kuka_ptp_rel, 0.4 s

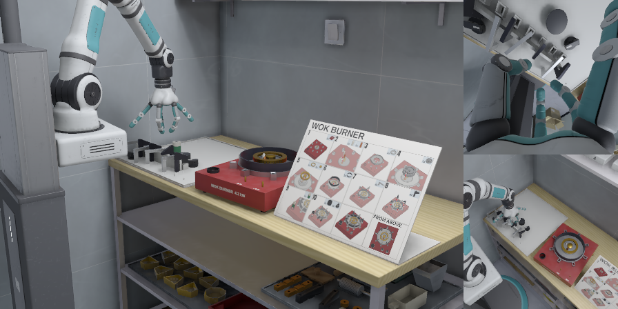R joints -29 15 123 -1 42 130, 440 208 157, 1 -1 -100, -19 -98 1, 46, tips 0 -38 147, 112 -36 129, 16 21 147, -16 22 147, -113 -37 129. Torso joints 688. Base. Camera -443 -1584 626, 53 80 -28, 84 -55 -1

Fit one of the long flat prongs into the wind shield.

PTP_REL {A1 -13.11, A2 4.16, A3 -2.62, A4 -0.02, A5 -1.46, A6 -0.37}
GRIP(21.5)
SET_thumb({thumb_x 0.0, thumb_y 14.6, thumb_z 0.1})
SET_middle({middle_x -2.0, middle_y -2.3, middle_z 0.1})
SET_ring({ring_x 2.8, ring_y -3.5, ring_z -0.6})
